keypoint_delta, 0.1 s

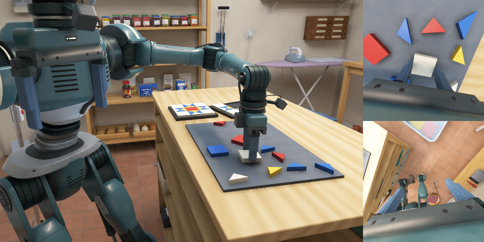R -174 123 416, 0 100 0, -54 0 -84, 110. L 186 342 710, 0 100 -1, 3 -1 -100, 52. Base. Camera 376, -1 33 94, 100 2 0

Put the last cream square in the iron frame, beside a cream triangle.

R500500500 L502484519498500508503500494 B500500500
